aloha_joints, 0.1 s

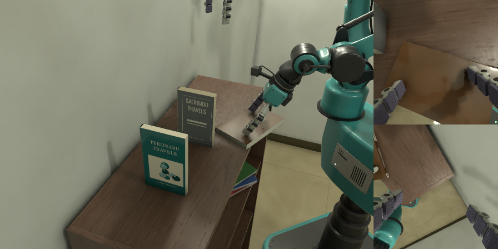R joints 28 11 77 0 90 -28, 460 -404 247, 0 0 -100, 0 -100 0, 116. L joints -30 7 124 5 61 -10, 487 -107 24, 38 -31 -87, -62 -78 0, 116. Torso joints 184. Camera 993 644 639, -31 -76 -58, -93 38 0
[-0.521, 0.120, 2.172, 0.089, 1.061, -0.172, 1.00, 0.483, 0.188, 1.336, 0.001, 1.572, -0.484, 1.00, 0.184]

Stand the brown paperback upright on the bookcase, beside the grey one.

[-0.520, 0.123, 2.182, 0.075, 1.063, -0.162, 1.00, 0.482, 0.188, 1.335, 0.000, 1.571, -0.482, 1.00, 0.184]
